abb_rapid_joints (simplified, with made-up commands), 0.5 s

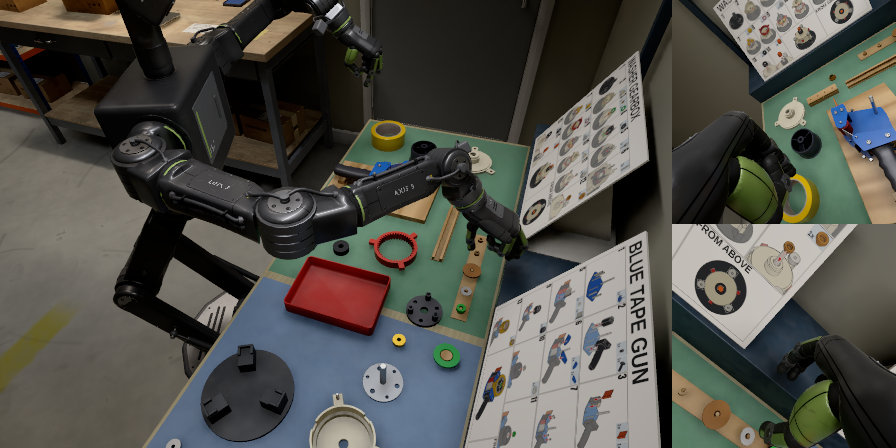R joints 90 32 -92 64 61 -65 54, 685 -249 129, 0 -1 -100, 96 -26 0, 56, tips 15 11 125, 24 82 126, 6 82 125, -10 40 66, -21 39 60. L joints 107 64 -85 123 79 -79 51, 443 215 259, 0 0 -100, -98 18 0, 0, tips 21 -44 80, 17 -48 124, 6 -43 75, -10 -40 66, -22 -39 60. Torso joints 437. Base. Camera 448 -848 799, -8 71 -70, 100 4 -7
T_ROB_R: MoveAbsJ [89.9,31.7,-91.8,63.8,60.8,-64.9,54.5], v10, fine, tool0;
T_ROB_R: g_MoveTo 56.2;
T_ROB_R: Set_thumb [15.3,11.1,124.7];
T_ROB_R: Set_index [23.6,82.4,125.5];
T_ROB_R: Set_middle [6.4,82.2,125.4];
T_ROB_R: Set_ring [-9.8,40.1,66.1];
T_ROB_R: Set_little [-21.3,39.2,59.7];
T_ROB_L: MoveAbsJ [107.2,63.7,-84.9,123.5,79.1,-79.0,51.5], v10, fine, tool0;
T_ROB_L: g_MoveTo 0.0;
T_ROB_L: Set_thumb [21.1,-43.9,80.4];
T_ROB_L: Set_index [17.4,-47.7,124.2];
T_ROB_L: Set_middle [5.9,-43.2,74.8];
T_ROB_L: Set_ring [-10.2,-40.0,66.5];
T_ROB_L: Set_little [-22.2,-39.0,59.7];
Set_torso [436.9];
Set_base [0.0,0.0,0.0];

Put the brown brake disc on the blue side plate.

T_ROB_R: MoveAbsJ [89.9,31.9,-91.8,63.7,60.9,-64.7,54.2], v40, fine, tool0;
T_ROB_R: g_MoveTo 56.4;
T_ROB_R: Set_thumb [15.4,10.9,124.7];
T_ROB_R: Set_index [23.8,82.8,125.6];
T_ROB_R: Set_middle [6.4,82.4,125.4];
T_ROB_R: Set_ring [-9.6,40.2,66.4];
T_ROB_R: Set_little [-20.7,39.2,59.3];
T_ROB_L: MoveAbsJ [107.2,63.3,-84.9,123.4,79.1,-79.1,51.7], v200, fine, tool0;
T_ROB_L: Set_index [17.5,-47.7,124.0];
T_ROB_L: Set_ring [-10.0,-39.9,66.9];
T_ROB_L: Set_little [-22.3,-38.6,59.9];
Set_base [37.4,120.0,-9.1];
